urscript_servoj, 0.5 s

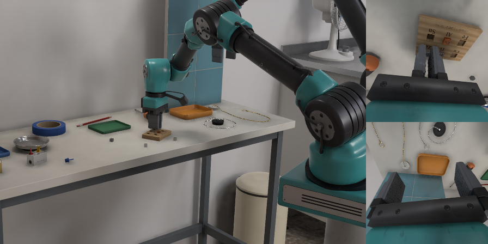R joints -1 31 96 -24 56 15, 636 -337 242, 0 0 -100, 0 100 0, 94. L joints -23 70 69 -24 52 48, 734 -44 32, -1 0 -100, -15 99 0, 9. Camera -407 1624 622, 50 -82 -27, -85 -53 4
servoj([-0.0110, 0.5421, 1.6719, -0.4265, 0.9755, 0.2609]) # right
rq_move(0) # right
servoj([-0.3952, 1.2241, 1.2041, -0.4118, 0.9028, 0.8335]) # left
rq_move(231) # left

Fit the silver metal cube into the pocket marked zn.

servoj([-0.3939, 1.2277, 1.2045, -0.4134, 0.8988, 0.8346]) # left
rq_move(204) # left
